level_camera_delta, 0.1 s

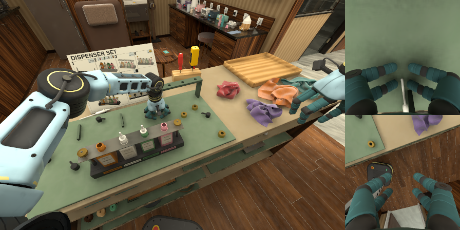R 397 289 260, 0 100 0, 100 0 6, 43, tips 19 -30 131, 19 30 131, -19 30 131, -19 -30 131. L -80 540 469, 0 100 2, -96 0 -26, 17, tips 19 17 109, 19 -16 109, -19 -16 109, -19 16 109. Base. Camera 546, 0 74 67, 100 0 0

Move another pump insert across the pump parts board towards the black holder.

R500500500500500500501i500501500m500500500r500500500 L500503500500500500499t500500500i500500500m500500500r500500500
